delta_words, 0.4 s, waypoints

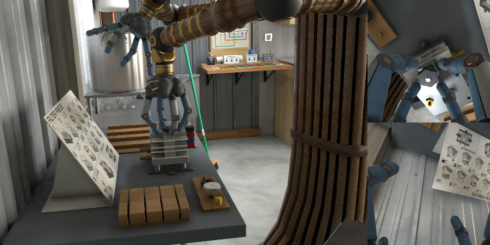R -255 115 1454, -59 77 -24, -14 -39 -91, 150, tips 0 -85 179, 146 0 157, 0 85 179, -146 0 157. L -66 335 1217, 1 100 0, -93 0 -37, 56, tips 0 38 179, 38 0 178, 0 -38 178, -37 0 179. Base. Camera 484, -1 25 97, 100 4 0

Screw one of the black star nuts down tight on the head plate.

R right 0 close 1t500500500i500500500m500500500r499500500 L down 1 ccw 44 open 2t500501500i500500500m500499501r499500500 B500500500
